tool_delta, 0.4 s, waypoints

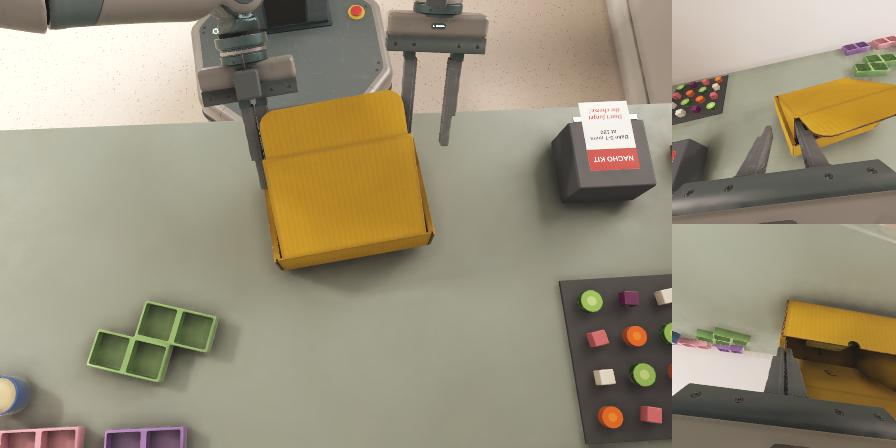R -94 799 291, 15 58 -80, 99 -3 16, 2. L 132 767 346, -3 65 -76, -100 1 5, 43. Base. Camera 899, 1 96 27, 100 -1 0

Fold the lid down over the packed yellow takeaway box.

R500484505508501501498 L519484481471480529507 B500500500
